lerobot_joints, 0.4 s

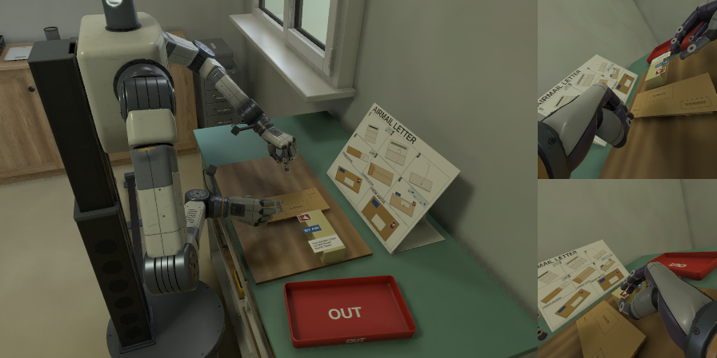R joints -4 41 -70 117 105 90 -16, 371 -174 106, 89 26 -36, 38 -87 32, 19, tips 15 30 124, 24 64 126, 6 65 126, -10 40 66, -21 39 60. L joints 54 43 -93 107 17 -15 43, 475 0 98, 21 -36 -91, -45 79 -42, 0, tips 21 -44 80, 17 -48 124, 7 -44 74, -10 -40 66, -23 -38 59. Torso joints 791. Base. Camera 58 -1005 854, 27 76 -60, 95 -32 2
{"right_j1.pos": -4.2, "right_j2.pos": 40.5, "right_j3.pos": -69.6, "right_j4.pos": 116.8, "right_j5.pos": 104.9, "right_j6.pos": 89.5, "right_j7.pos": -15.6, "right_grip.pos": 20, "right_thumb_x.pos": 15.1, "right_thumb_y.pos": 30.0, "right_thumb_z.pos": 124.0, "right_index_x.pos": 23.6, "right_index_y.pos": 63.9, "right_index_z.pos": 125.5, "right_middle_x.pos": 6.1, "right_middle_y.pos": 64.6, "right_middle_z.pos": 125.7, "right_ring_x.pos": -9.8, "right_ring_y.pos": 40.4, "right_ring_z.pos": 65.8, "right_little_x.pos": -21.1, "right_little_y.pos": 38.9, "right_little_z.pos": 59.7, "left_j1.pos": 54.2, "left_j2.pos": 42.6, "left_j3.pos": -93.1, "left_j4.pos": 106.9, "left_j5.pos": 16.6, "left_j6.pos": -14.6, "left_j7.pos": 43.0, "left_grip.pos": 0, "left_thumb_x.pos": 21.1, "left_thumb_y.pos": -44.0, "left_thumb_z.pos": 80.2, "left_index_x.pos": 17.2, "left_index_y.pos": -47.6, "left_index_z.pos": 124.5, "left_middle_x.pos": 6.5, "left_middle_y.pos": -43.8, "left_middle_z.pos": 74.1, "left_ring_x.pos": -9.8, "left_ring_y.pos": -40.0, "left_ring_z.pos": 66.0, "left_little_x.pos": -22.6, "left_little_y.pos": -38.4, "left_little_z.pos": 59.3, "t1.pos": 791.3, "forward.pos": 0.0, "left.pos": 0.0, "turn_left.pos": 0.0}

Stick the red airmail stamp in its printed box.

{"right_j1.pos": 2.7, "right_j2.pos": 50.3, "right_j3.pos": -73.8, "right_j4.pos": 115.5, "right_j5.pos": 104.2, "right_j6.pos": 78.6, "right_j7.pos": -45.3, "right_grip.pos": 20, "right_thumb_x.pos": 15.0, "right_thumb_y.pos": 30.1, "right_thumb_z.pos": 123.9, "right_index_x.pos": 23.7, "right_index_y.pos": 63.5, "right_index_z.pos": 125.5, "right_middle_x.pos": 6.0, "right_middle_y.pos": 64.4, "right_middle_z.pos": 125.6, "right_ring_x.pos": -9.8, "right_ring_y.pos": 40.5, "right_ring_z.pos": 65.8, "right_little_x.pos": -20.9, "right_little_y.pos": 38.8, "right_little_z.pos": 59.7, "left_j1.pos": 54.1, "left_j2.pos": 42.5, "left_j3.pos": -93.1, "left_j4.pos": 106.8, "left_j5.pos": 16.5, "left_j6.pos": -14.5, "left_j7.pos": 43.0, "left_grip.pos": 0, "left_thumb_x.pos": 21.1, "left_thumb_y.pos": -44.1, "left_thumb_z.pos": 80.0, "left_index_x.pos": 16.8, "left_index_y.pos": -47.4, "left_index_z.pos": 124.6, "left_middle_x.pos": 6.5, "left_middle_y.pos": -43.8, "left_middle_z.pos": 74.1, "left_ring_x.pos": -9.9, "left_ring_y.pos": -40.0, "left_ring_z.pos": 65.9, "left_little_x.pos": -22.6, "left_little_y.pos": -38.4, "left_little_z.pos": 59.2, "t1.pos": 792.2, "forward.pos": 0.0, "left.pos": -0.1, "turn_left.pos": 0.0}
